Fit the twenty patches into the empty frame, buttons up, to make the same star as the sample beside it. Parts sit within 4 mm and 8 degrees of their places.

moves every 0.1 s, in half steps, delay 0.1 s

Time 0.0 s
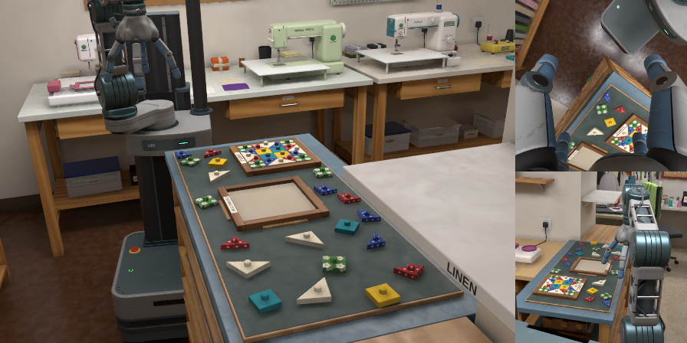C523 R419579610500600500599500511160t500407658i593500658m500593658r407500658e385538669

hold
Ri503500499r497500499
Ri511500495r489500495
Ri518500490r482500490
Ri522500486r478500486
Ri515500490r485500490
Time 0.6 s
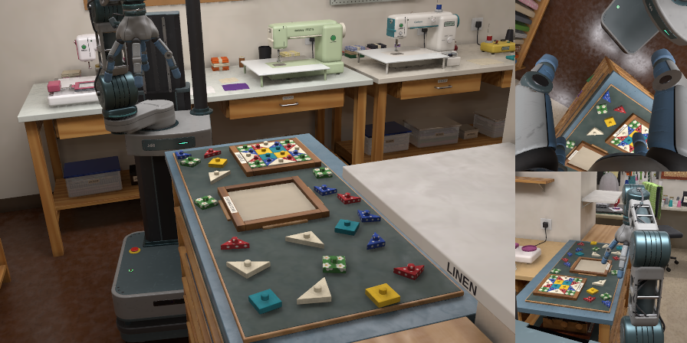C523 R419579610500600500599500511160t500407658i606500651m500593658r394500651e385538669

Ri512500491r488500491
Ri508500494r492500494
Ri506500495r494500495
Rt500501500i504500496m500499500r496500496
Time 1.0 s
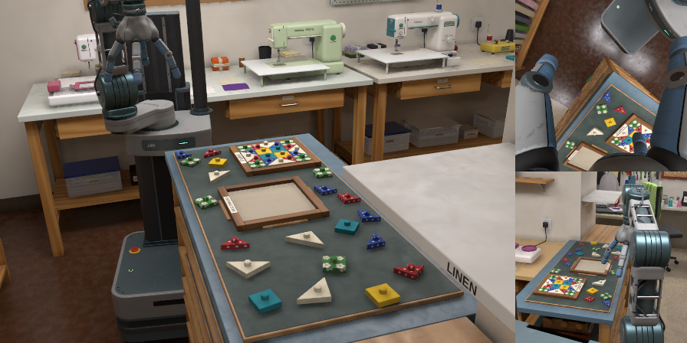C523 R419579610500600500599500511160t500407658i620500642m500593658r380500642e385538669

R509504502t500512500i502500498m500488500r498500498
R525508503500498500500
R550518510500496500500t500511499m500489499
R572526514500494500500t500511499m500490499
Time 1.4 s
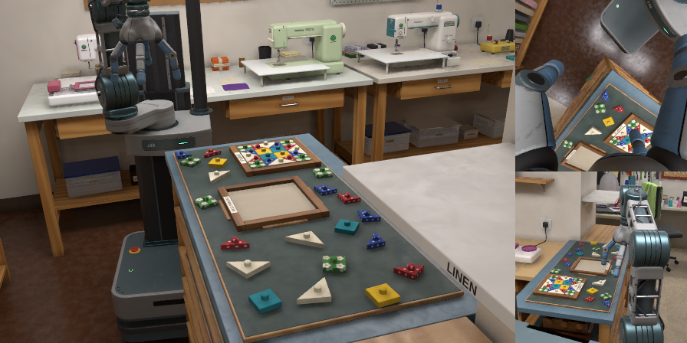C523 R423580610500600500599500512146t500418658i624500638m500583658r376500638e386538668

R587532520500492500500t500512500m500489500
R591536525500490500500t500512500m500488500
R591536532500490500500t500513500m500488500
R588536535501490498500t500512500m500488500
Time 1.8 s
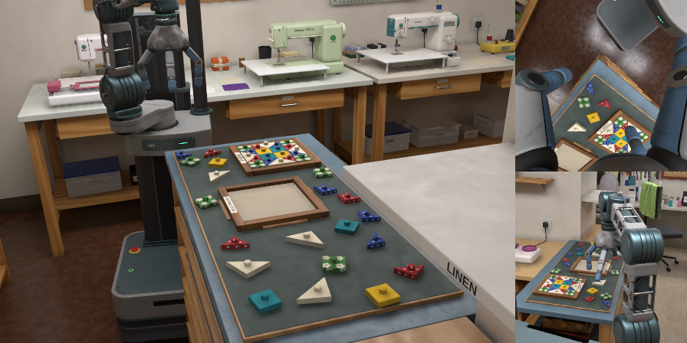C523 R441587615499600500598501517119t500432657i624500638m500570658r376500638e391538666

R586536539501490498500t500512500m500488500
R583536542500490500500t500512500m500488500
R580534547498492499500t500512500m500488500
R579532551498492499500t500512500m500488500
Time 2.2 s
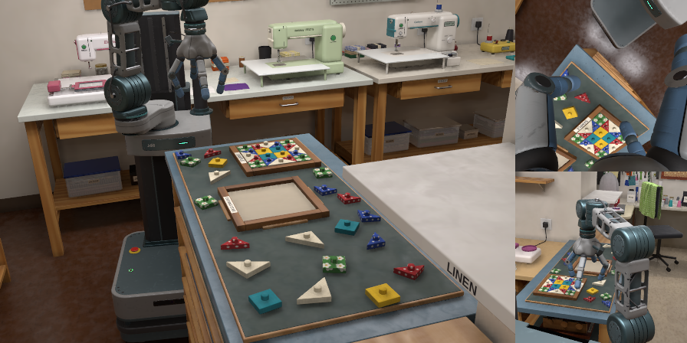C523 R459595623499600500597500524089t500448657i624500638m500556658r376500638e399538664

R576532556500490500500t500512500m500488500
R573534556501490498500t500512500m500488500
R569536561501490498500t500512500m500487500
R566536566501490498500t500512500m500487500
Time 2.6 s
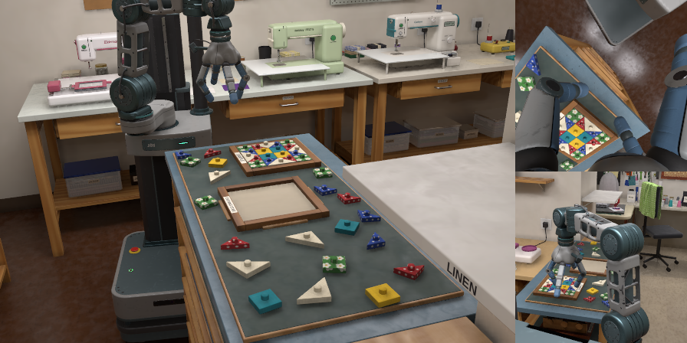C523 R474602635500600500595500530060t500463658i624500638m500542658r376500638e407538662

R565536570501490498500t500507500m500487500
R562536574500492500500t500505500m500492500
R557534574500492500500t500503500m500494500
R552530574501492498500t500503499m500495498
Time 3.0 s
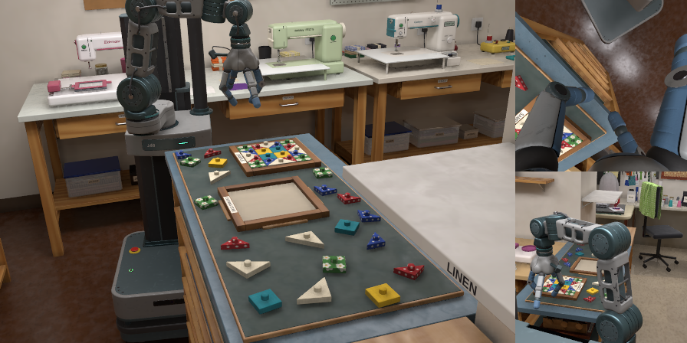C523 R488609650499600500593501536037t500473658i624500638m500529658r376500638e416539663

R539524561501492498500t500509496i497500503m500486494r503500503
R527518545t500504499i499500501m500494498r501500501
R515510524t500506498i496500504m500491497r504500504
Rt500496502i502500499m500505503r498500499
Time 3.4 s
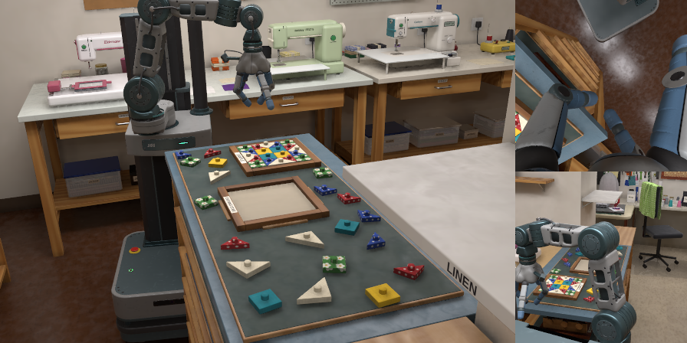C523 R495614661499600500592501540021t500479655i622500639m500519654r378500639e424540665

R500500500t500495502m500506503
Rm500507503
hold
B500500499
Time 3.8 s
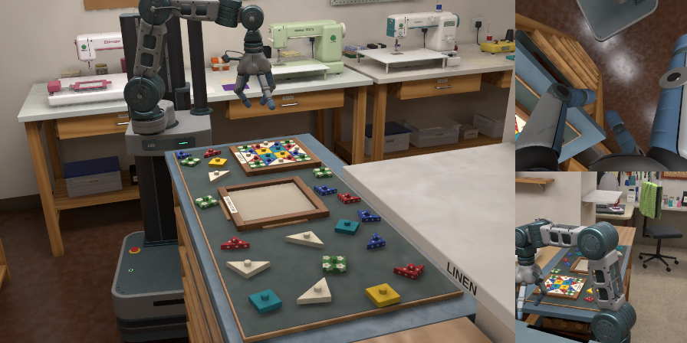C523 R496614662500600500592500540030t500475657i624500639m500524657r376500639e424540665

B501500493
B502500482
B504500468
R498500499 B505500456
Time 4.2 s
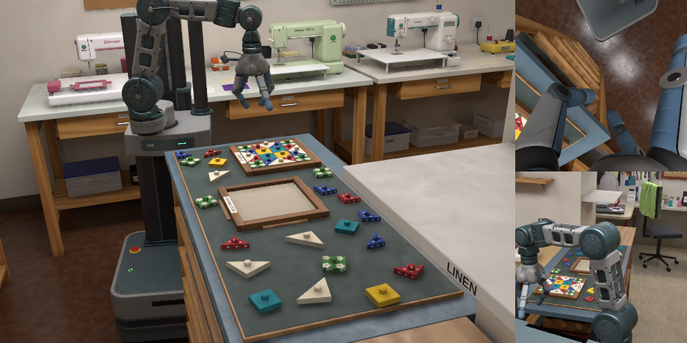C523 R494614659500600500592500538031t500475657i624500638m500525657r376500638e423540664

B506500446
R498500499 B507500439
B508499432
R498500499 B508499427
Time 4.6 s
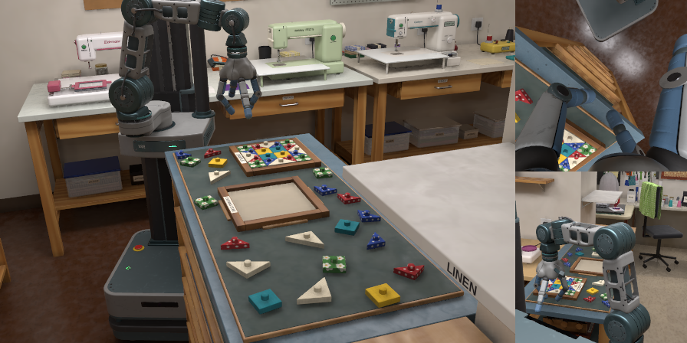C523 R482614641500600500598500521031t500475657i624500638m500525657r376500638e414540659

B508499424
B509499424
B509499425
B508499428
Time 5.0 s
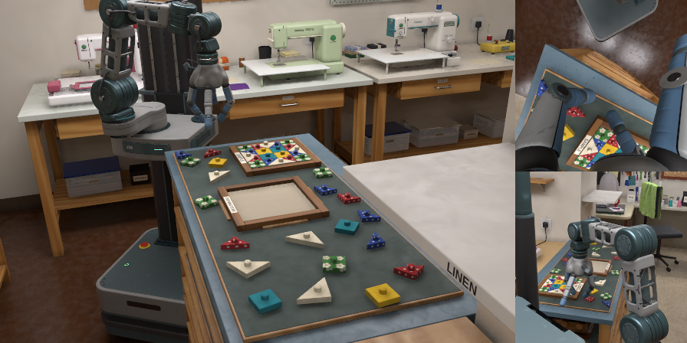C523 R461614621500600500600500498031t500475657i624500638m500525657r376500638e399540655

B508499433
B507499440
B506500450
B504500460
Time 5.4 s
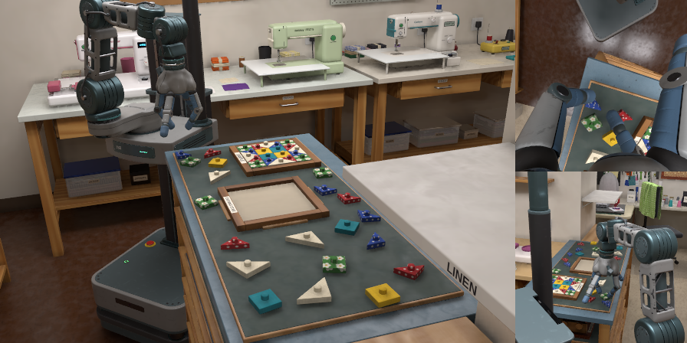C523 R440615609500600500598500478031t500475657i624500638m500525657r376500638e385540654

B503500471
B502500482
R502500501
hold
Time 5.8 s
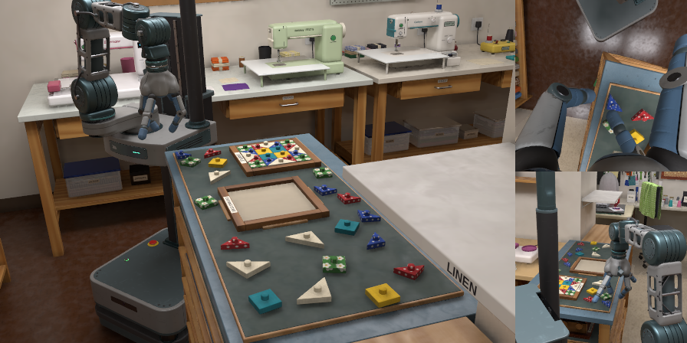C523 R431614605500600500596500471031t500475657i624500638m500525657r376500638e379540654

hold
hold
hold
B505500500
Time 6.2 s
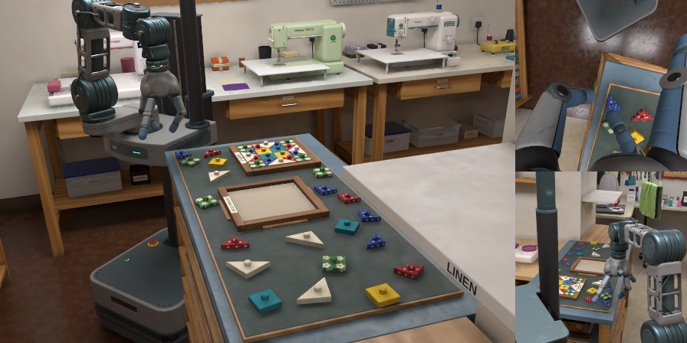C523 R431615605500600500596500471031t500475657i624500638m500525657r376500638e379540654

B515500499
B529500499
B541500498
B550500498
